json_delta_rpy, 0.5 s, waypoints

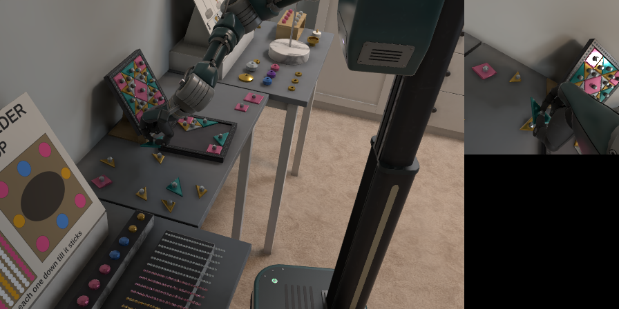R 530 -37 855, 4 -2 -100, 88 -48 5, 2, tips 18 34 106, 19 57 108, 7 45 65, -10 42 58, -22 41 52. Base. Camera 333 1042 1640, -1 -80 -60, -100 -5 8

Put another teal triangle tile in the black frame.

{"arm": {"position": {"x": -42.5, "y": -115.7, "z": -6.8}, "rotation": {"roll": -0.1, "pitch": -0.1, "yaw": 30.1}, "grip": 0.00, "thumb": {"thumb_x": -0.1, "thumb_y": 2.8, "thumb_z": -1.2}, "index": {"index_x": -0.1, "index_y": -3.7, "index_z": -1.7}, "middle": {"middle_x": 0.0, "middle_y": 0.2, "middle_z": 0.0}, "ring": {"ring_x": -0.3, "ring_y": 0.2, "ring_z": -0.1}, "little": {"little_x": 0.5, "little_y": -0.4, "little_z": 0.1}}}
